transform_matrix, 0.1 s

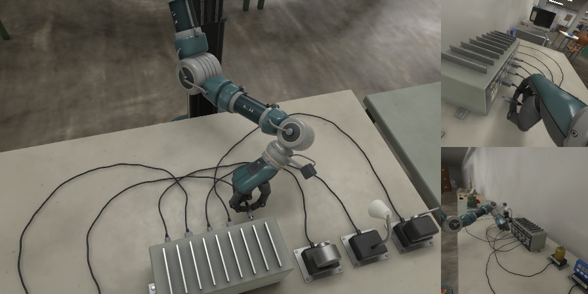R 646 -148 48, 39 -14 -91, -12 -99 10, 3, tips 18 33 107, 19 57 109, 7 45 63, -10 43 56, -22 42 51. Base. Camera 896 -362 807, -49 24 -84, 35 93 6
matrix: 0.915 -0.117 0.386 0.646 -0.069 -0.988 -0.137 -0.148 0.398 0.098 -0.912 0.048; gripper: 0.003; thumb: 0.018 0.033 0.107; index: 0.019 0.057 0.109; middle: 0.007 0.045 0.063; ring: -0.010 0.043 0.056; little: -0.022 0.042 0.051
base: 0.000 0.000 0.000

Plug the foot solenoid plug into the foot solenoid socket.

matrix: 0.914 -0.115 0.389 0.652 -0.068 -0.989 -0.132 -0.150 0.400 0.094 -0.912 0.045; gripper: 0.000; thumb: 0.019 0.043 0.102; index: 0.021 0.047 0.103; ring: -0.010 0.044 0.056
